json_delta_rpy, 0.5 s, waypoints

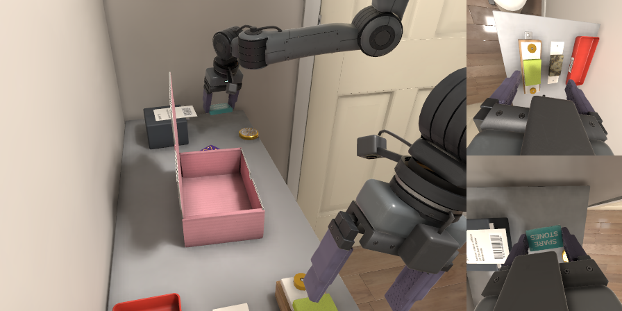R 416 -484 77, 10 -31 -94, -98 -20 -3, 69. L 397 259 175, 34 1 -94, 93 -13 33, 94. Camera 581 469 497, -18 -83 -52, -98 21 0

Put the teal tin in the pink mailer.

{"right": {"position": {"x": -1.2, "y": 181.3, "z": 39.9}, "rotation": {"roll": -3.0, "pitch": -2.3, "yaw": 28.3}, "grip": 0.63}, "left": {"position": {"x": 0.0, "y": 0.1, "z": 0.1}}}
